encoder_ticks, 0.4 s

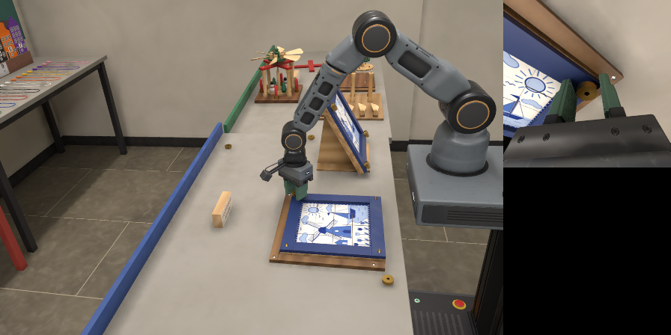R joints -6 44 105 0 31 134, 505 44 43, 1 0 -100, 78 -62 1, 35. Torso joints 577. Base. Camera 344 1138 775, 22 -84 -50, -97 -21 -9
1984,2547,3246,2045,2395,3578,35,577,0,0,2048

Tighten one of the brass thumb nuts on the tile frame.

1984,2546,3248,2046,2395,2944,35,577,0,0,2048
